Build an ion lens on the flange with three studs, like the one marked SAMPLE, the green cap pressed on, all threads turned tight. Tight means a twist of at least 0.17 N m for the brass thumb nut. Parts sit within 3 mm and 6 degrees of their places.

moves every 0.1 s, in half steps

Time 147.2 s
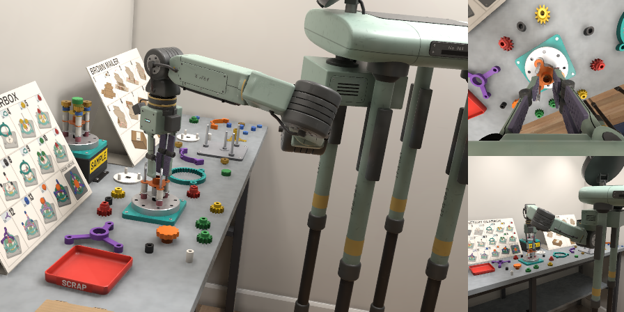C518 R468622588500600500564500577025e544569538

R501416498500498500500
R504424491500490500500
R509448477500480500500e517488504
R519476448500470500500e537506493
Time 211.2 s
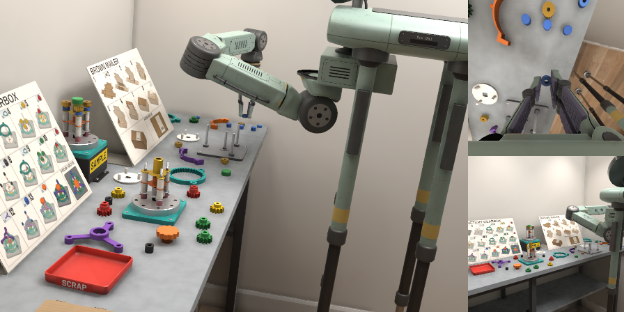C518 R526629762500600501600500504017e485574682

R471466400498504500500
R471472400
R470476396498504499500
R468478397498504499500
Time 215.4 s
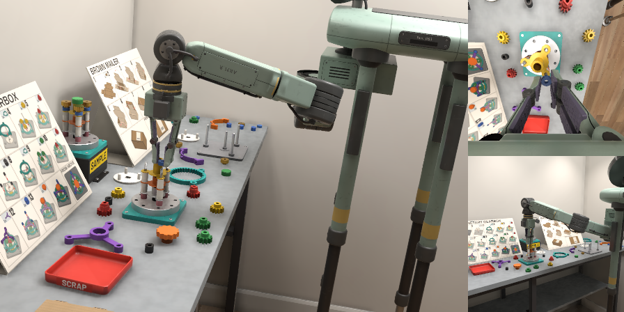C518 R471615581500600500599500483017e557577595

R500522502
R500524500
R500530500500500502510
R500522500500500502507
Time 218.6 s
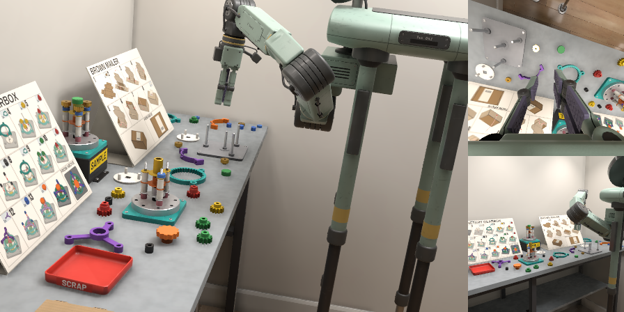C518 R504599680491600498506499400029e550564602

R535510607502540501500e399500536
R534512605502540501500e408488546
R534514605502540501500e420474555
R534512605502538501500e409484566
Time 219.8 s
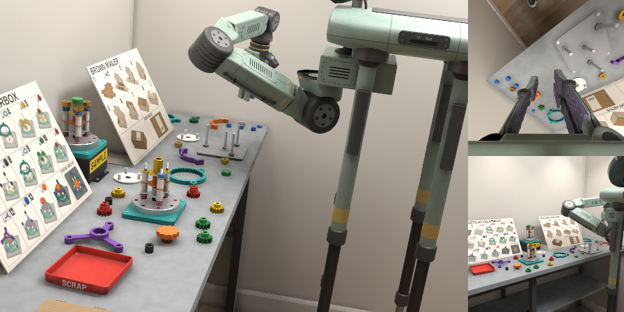C518 R526609743490599509430499429029e492564658

R532526601504540501500e463534624
R533530599504538501500e476530616
R534534601504538501500
R531534598504538501500
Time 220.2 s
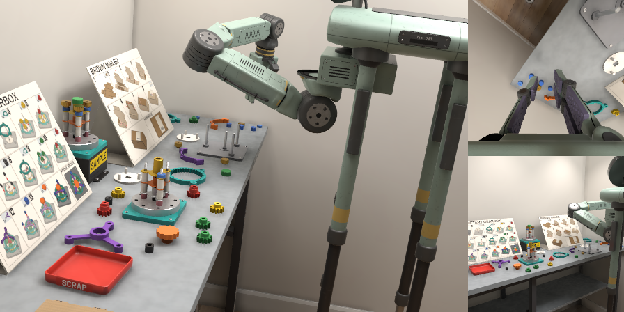C518 R533615765492599513412500452029e487569684

R528540596504538501500
R528546594504538501500
R527554590504538501500
R524560585504538499500
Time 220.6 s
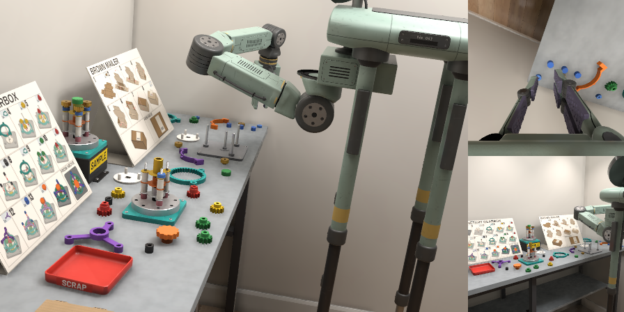C518 R540625785496599516402500479029e488575704

R518566570504538499500
R513568555504538501500
R506556534504530501500
R500538516504518499500
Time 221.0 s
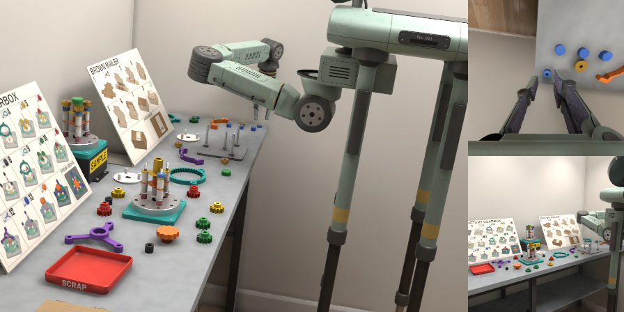C518 R543639797501598518400500506029e488584714

R497520507502508500500
hold
hold
hold
hold
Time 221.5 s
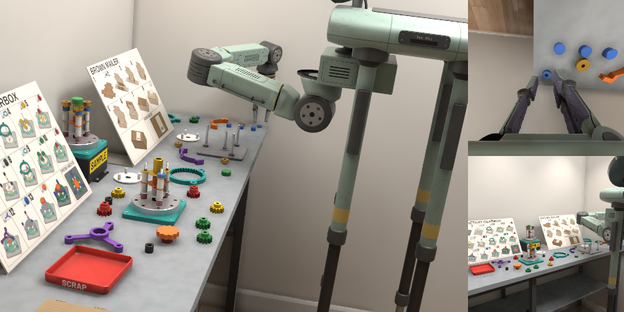C518 R543641797501598519400500508029e488586714

R498512500
R498524500
R500526500
R500518500500500500484
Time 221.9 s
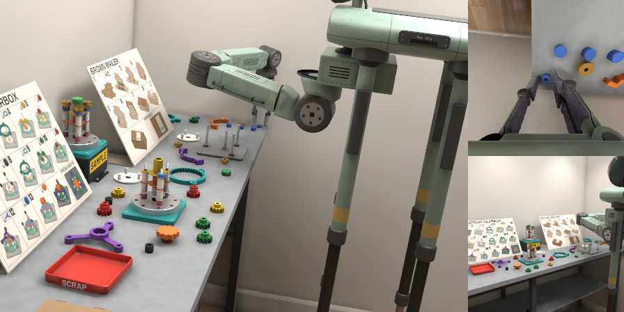C518 R543645798501598519400500508029e488587714

R500510500
R500506500
hold
hold
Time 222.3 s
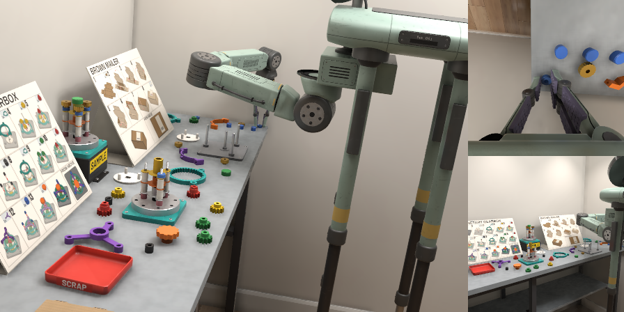C518 R543646798501598519400500508017e488588714

hold
hold
R500482500
R500462498500498500500
R499442496500488500500
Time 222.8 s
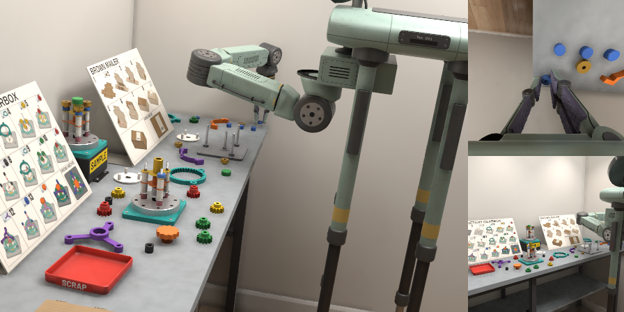C518 R543642797501598519400500508017e488586713

R496434491500478500500
R488436466500470500500
R477442437500464500500
R471454418500462500500
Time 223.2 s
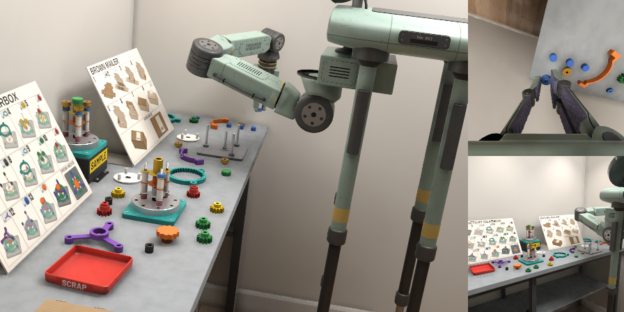C518 R539627788497598519401500483017e488578707

R469464409500462498500
R467472403498462499500
R464476399498462500500
R464478399498460500500
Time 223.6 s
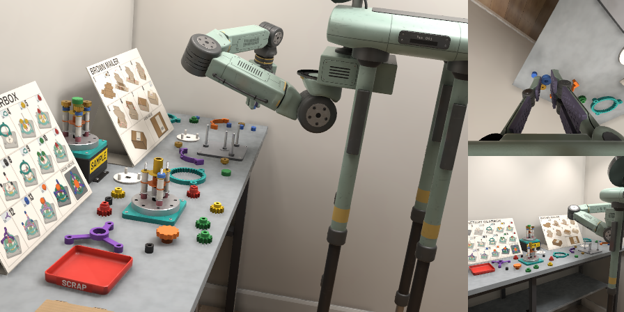C518 R533622770492598518409500459017e485573686

R465482401498462499500
R465484401498462499500
R467484401498462499500
R466486399498462499500
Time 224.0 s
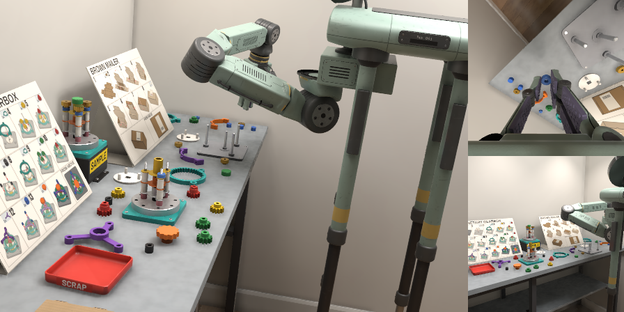C518 R525617746487598515426501433017e487572663

R465488401498462500500
R464488399498460500500
R464488399498462499500
R465488401498462499500e553520391
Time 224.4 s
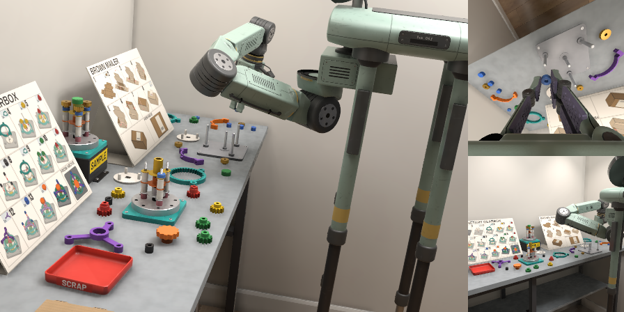C518 R517615724484598510448501414017e495575639

R464490399498462500500e582496385
R466490399498462500500e595494388
R466490397500460500500e613492392
R464490399500462498500e612498406
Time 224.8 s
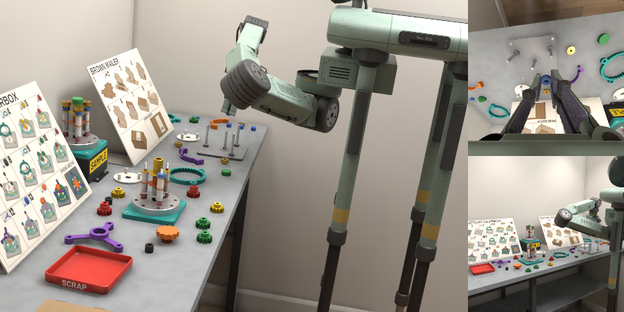C518 R511613705482598506471501404017e515576615

R464490399498462499500e617492422
R464492399498462500500e615496437
R466492399498462500500e616490451
R466492399500462500500e606496463
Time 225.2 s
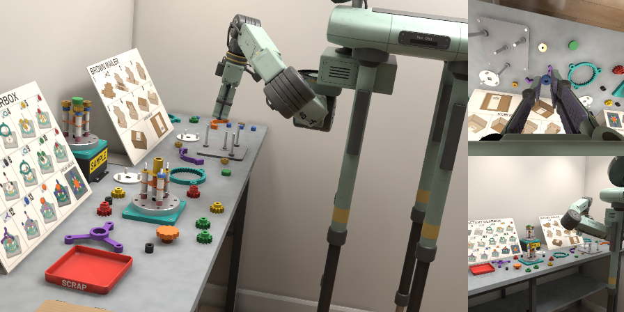C518 R503611681482598500503501400017e540575600

R464494399500462500500e592502473
R465494401498462500500e589488484
R464494399498460500500e580482492
R466494399499460502500e562496494
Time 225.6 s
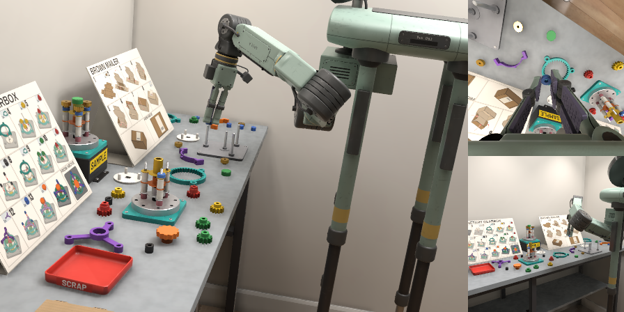C518 R495609659483598495532501405017e559574596

R464494399498462500500e545506492
R465496401498462500500e532504497
R464496399498462500500e526500498
R464496399498462500500e520498499
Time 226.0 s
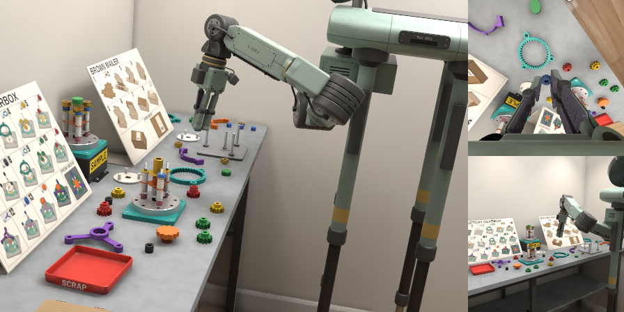C518 R488608638486599491557501418017e568575595

R464498399498462500500
R464500399498462500500
R463500400498462500500
R463502402498462500500
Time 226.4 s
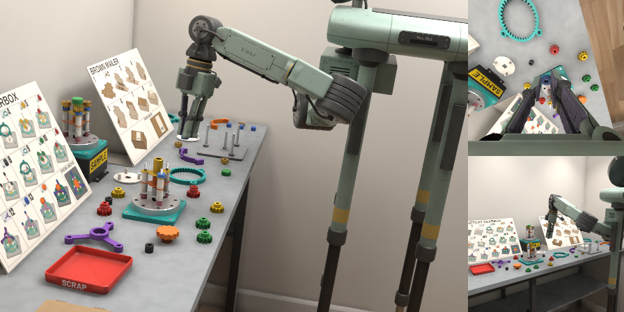C518 R481608616489599487578500437017e569574595

R463504402498460500500
R466508407499462502500
R472512422499464502500
R479514445498472500500
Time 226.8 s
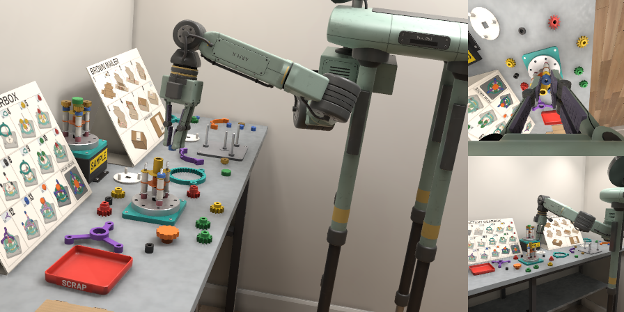C518 R475610597493599485592500461017e566574595

R485516469498482500500
R491510488498492500500
hold
hold
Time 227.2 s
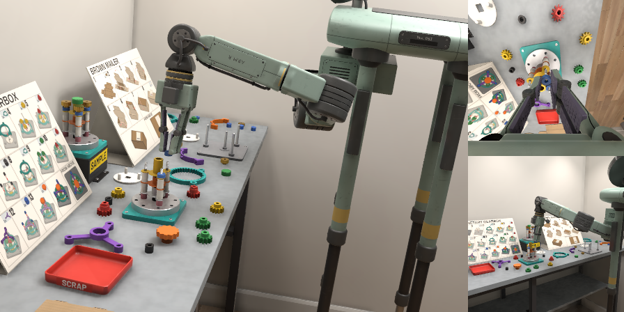C518 R474612594494598484594500466017e564575595

hold
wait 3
R498500500
hold
hold
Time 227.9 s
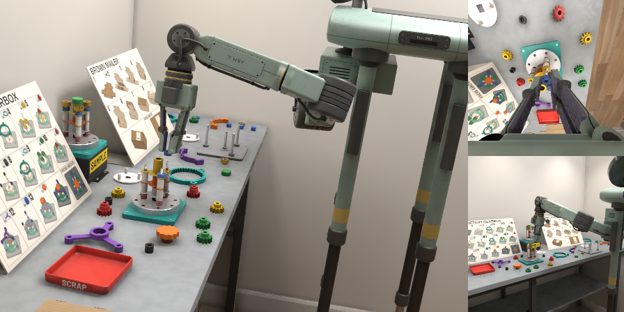C518 R473612595494598484594500466017e564575595

hold
R500514502
R500528502498500500500
R500530500
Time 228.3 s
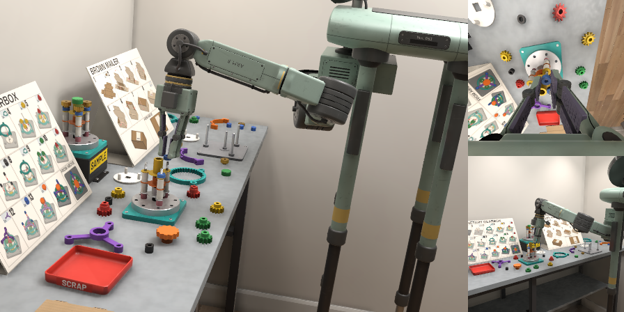C518 R473616595494598483594500466017e564576594

R502524500
R502526500
R500530500500500500510
R500520500500500500506
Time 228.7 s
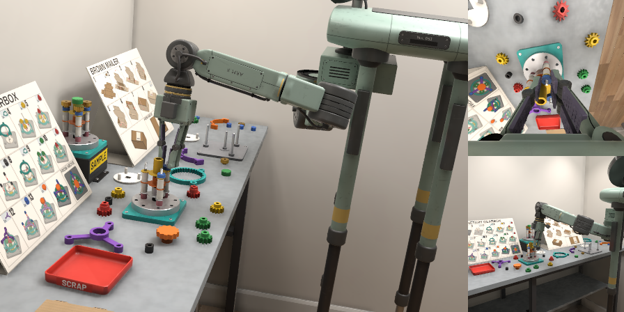C518 R473621595494598483594500466020e565579594

R500508500
hold
hold
hold
R500482500
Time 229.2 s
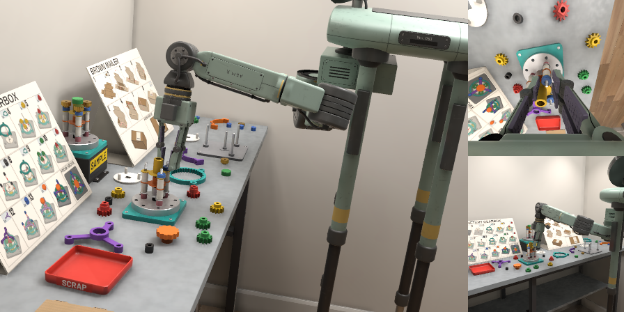C518 R473621595494598483594500466023e565579593

R500462500
R500442500
R500428502500498500500
R501430514500488500500
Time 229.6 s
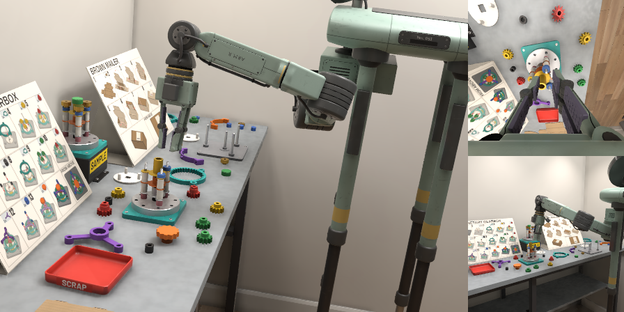C518 R473608595494598483595500467023e564574595

R501444531500478500506
R501460559500470500500
R503470583500464500500e472478513
R504480600500460500500e461496507
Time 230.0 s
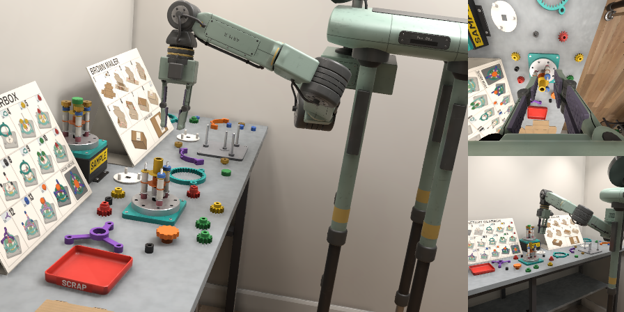C518 R474600607497598482599500487029e560567598

R506490597500460500500e459500507
R506496597502462500500e455498510
R505498601502462500500e450494514
R503500602502462500500e446498515
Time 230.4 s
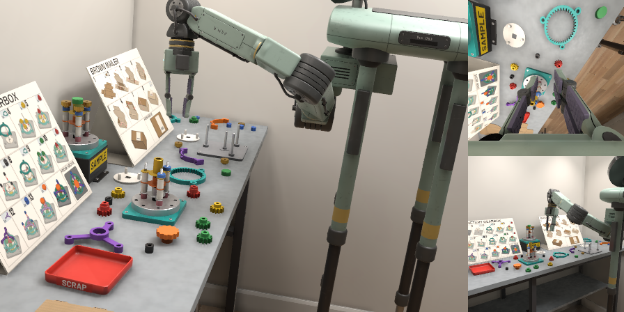C518 R475599628502598482599500516029e550566600

R505502601502460500500e439502518
R504504600502460500500e441502520
R505506601500460500500e438496527
R504508600500462500500e448486531
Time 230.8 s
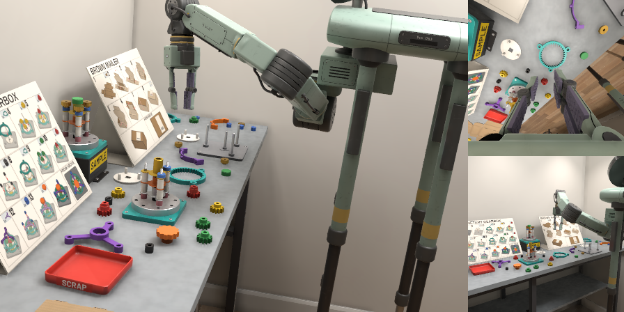C518 R476599650508598483590501544029e537565605

R504508600502462500500e448488533
R504508600502462500500e449484536
R503508600502460500500e450480540
R503510602502460501500e450484542
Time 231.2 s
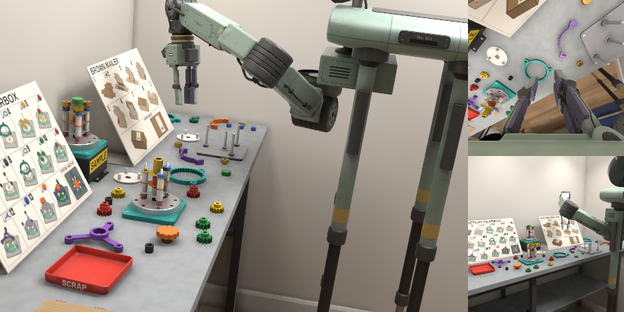C518 R477601674513598487571500570029e526561613

R504510600502460501500e455482545
R505512601500460500500e456480549
R504512600500460500500e446498549
R504512600502462501500e445508548
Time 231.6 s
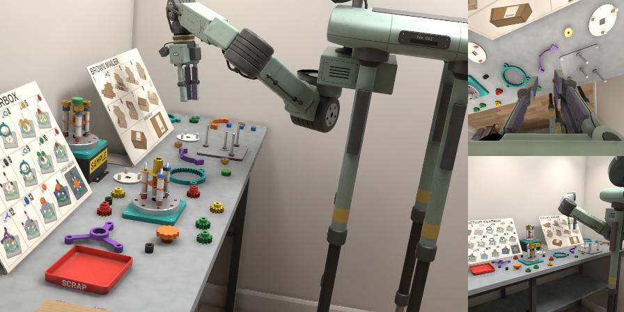C518 R478604694516598490551501586029e515558624

R503514600502462501500e442518550
R504514600502460501500e445514556
R504516598502460500500e446522558
R505516601502460500500e453512562
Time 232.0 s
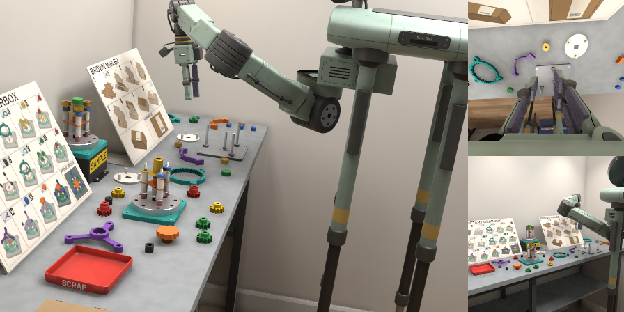C518 R479607718518598496521500598029e503562636

R505516601500462502500e455514564
R504516598500462502500e458516565
R504518598502460501500e464514566
R504520600502460500500e463522570
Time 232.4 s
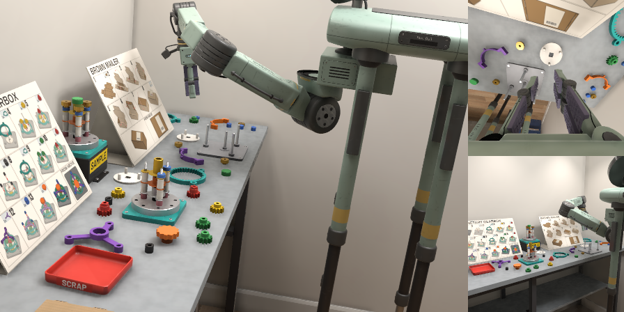C518 R480611739518598501492500600029e494564651

R504520600500460502500e467518571
R502522598500462502500e477510569
R504524600502460501500e476522573
R504524598502460501500e480524572
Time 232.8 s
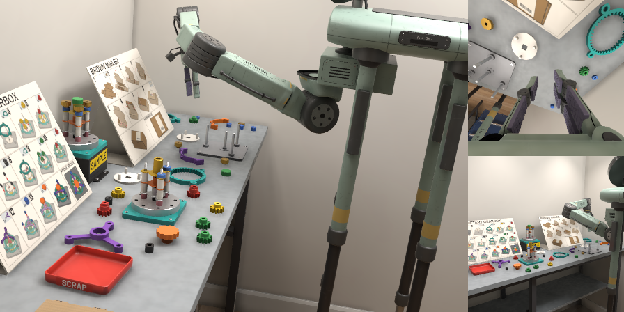C518 R481616761517598506464501593029e488569667

R504526596502462501500
R504528596502462501500
R504530596500460502500
R502534596500460502500
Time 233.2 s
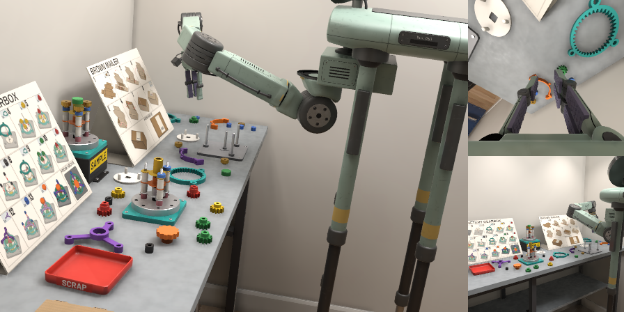C518 R482622782514599510439501579029e486570684

R503538594502460501500
R504544589502460501500
R503550583502460501500
R502554569500462502500
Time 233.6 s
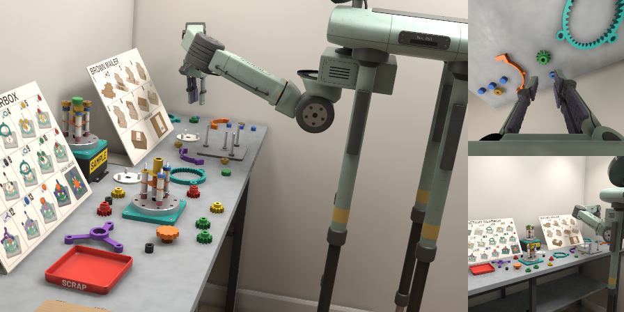C518 R484632800510599514419501558029e488573701

R501554551500464502500
R501546533502470501500
R499532515502482501500
R499516504502492500500
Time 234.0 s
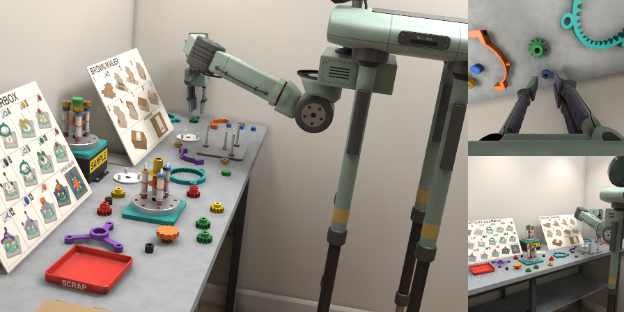C518 R484641807507599515409500542029e488576707

hold
hold
hold
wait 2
R500512500
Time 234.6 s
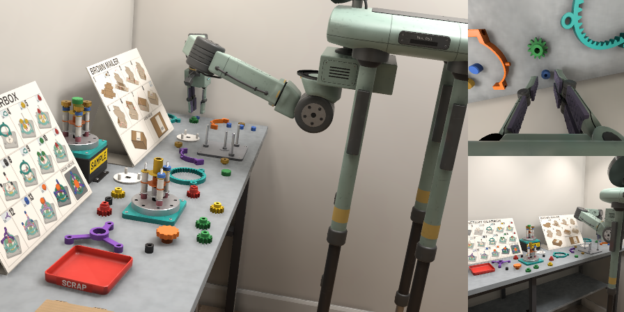C518 R484641807507598516409500542029e488576707

R500524500
R500526500
R500518500500498500483
R500510500
